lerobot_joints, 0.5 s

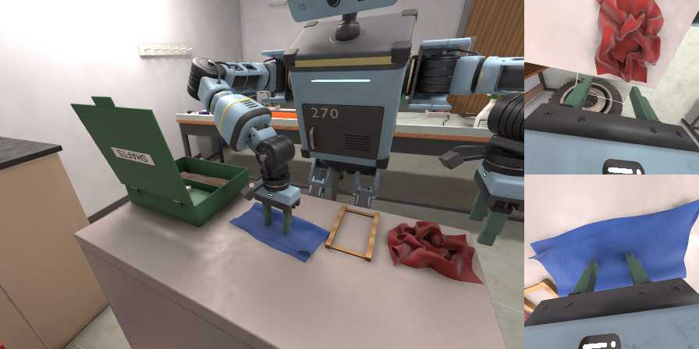R joints 122 16 -121 95 94 -60 87, 479 -62 14, 1 0 -100, -18 -98 0, 50. L joints 118 71 -99 119 87 -84 -42, 423 348 109, 0 0 -100, -100 1 0, 69. Torso joints 418. Base. Camera 943 169 420, -78 -45 -44, -48 88 -5
{"right_j1.pos": 121.7, "right_j2.pos": 15.8, "right_j3.pos": -120.7, "right_j4.pos": 95.2, "right_j5.pos": 93.5, "right_j6.pos": -60.5, "right_j7.pos": 87.4, "right_grip.pos": 45, "left_j1.pos": 117.9, "left_j2.pos": 70.5, "left_j3.pos": -98.8, "left_j4.pos": 118.9, "left_j5.pos": 87.5, "left_j6.pos": -84.1, "left_j7.pos": -42.2, "left_grip.pos": 62, "t1.pos": 417.7, "forward.pos": 0.0, "left.pos": 0.0, "turn_left.pos": 0.0}

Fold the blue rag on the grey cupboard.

{"right_j1.pos": 121.2, "right_j2.pos": 15.8, "right_j3.pos": -120.6, "right_j4.pos": 94.7, "right_j5.pos": 93.8, "right_j6.pos": -60.3, "right_j7.pos": 86.7, "right_grip.pos": 37, "left_j1.pos": 117.9, "left_j2.pos": 70.5, "left_j3.pos": -98.8, "left_j4.pos": 118.8, "left_j5.pos": 87.5, "left_j6.pos": -84.2, "left_j7.pos": -42.2, "left_grip.pos": 62, "t1.pos": 417.4, "forward.pos": 0.0, "left.pos": -0.1, "turn_left.pos": 0.0}
